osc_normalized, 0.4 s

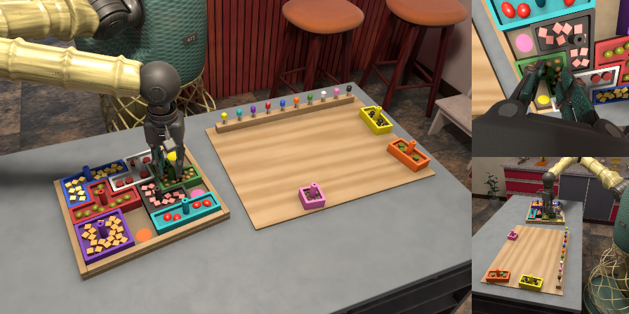R 558 -391 80, 0 0 -100, -73 -68 0, 32. Base. Camera 1127 -778 748, -49 53 -69, 73 69 2

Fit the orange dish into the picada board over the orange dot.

[0.116, 0.150, 0.290, 0.003, 0.004, 0.045, 0.43, 0.000, 0.000, 0.000]
